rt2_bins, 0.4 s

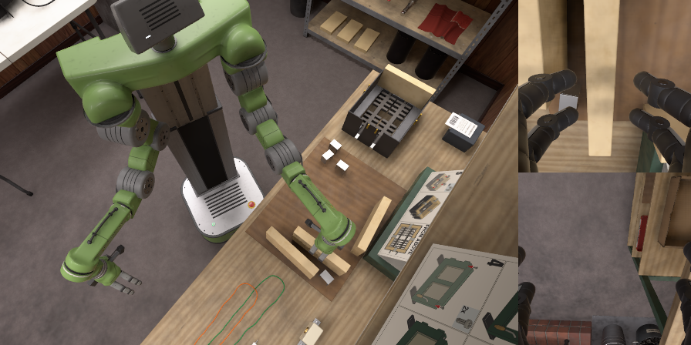R 375 -464 156, 0 0 -100, 89 47 0, 126, tips 18 -74 147, 18 74 147, -18 74 147, -18 -74 147. L 619 207 165, -1 0 -100, -39 92 0, 46, tips 18 31 146, 18 -31 147, -18 -31 147, -18 31 147. Base. Camera 720 -63 1305, -36 16 -92, 46 89 -3

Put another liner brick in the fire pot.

0 128 128 128 128 128 128 0 128 128 128 128 128 128 128 128 128 128 128 128 128 128 118 127 128 129 162 128 128 128 128 128 128 128 128 128 128 128 128 128 128 128
